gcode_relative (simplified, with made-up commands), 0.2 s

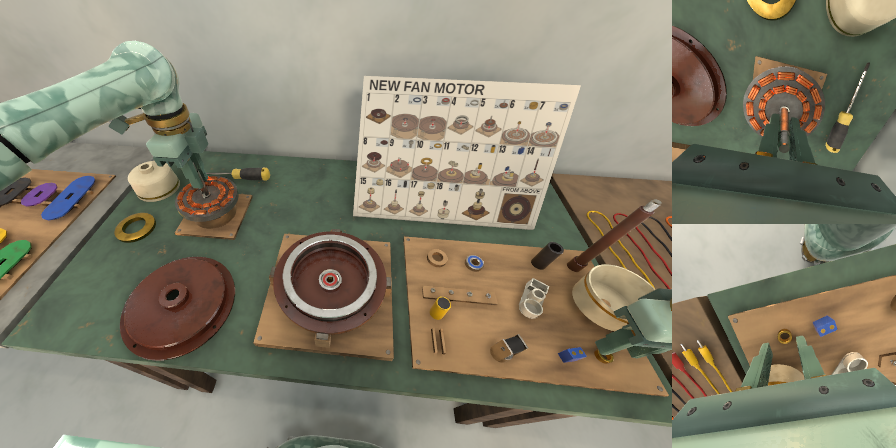R 334 -423 41, 1 0 -100, 1 100 0, 35. L 582 342 106, -1 0 -100, 100 -1 -1, 14. Base. Head 6 50. Camera 166 9 492, 64 6 -77, 10 -100 0

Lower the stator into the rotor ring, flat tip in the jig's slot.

T2 G91 G1 X-1.2 Y-1.2 Z40.5 A0.0 B0.0 C0.0 S0.4
